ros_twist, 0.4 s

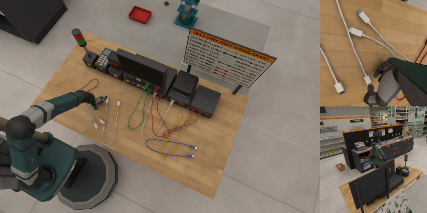R 87 556 875, 39 70 -60, -53 -36 -77, 15, tips 17 25 107, 17 66 107, 6 44 73. Base. Camera 633 268 2088, -15 31 -94, 90 44 0

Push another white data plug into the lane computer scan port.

twist: {linear: {x: 0.001, y: 0.000, z: 0.050}, angular: {x: 0.00, y: 0.00, z: 0.00}}
gripper: {position: 0.018}
thumb: {thumb_x: 0.000, thumb_y: 0.000, thumb_z: 0.000}
index: {index_x: 0.000, index_y: 0.002, index_z: 0.003}
middle: {middle_x: 0.000, middle_y: 0.000, middle_z: 0.000}
cmd_vel: {linear: {x: 0.000, y: 0.000}, angular: {z: 0.000}}
